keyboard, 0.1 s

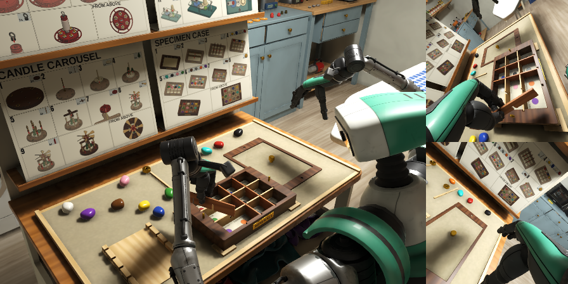R 316 524 1112, -2 100 1, -72 -2 69, 96, tips 15 -12 123, 21 106 124, 4 106 125, -13 107 122, -28 104 102. L -19 596 751, -4 100 2, -39 1 -92, 0, tips 15 -39 124, 25 -52 126, 6 -53 125, -10 -42 56, -22 -41 51. Base. Camera 709, 0 50 87, 100 -1 0

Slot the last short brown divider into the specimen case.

L> d13 f3 w10 e6
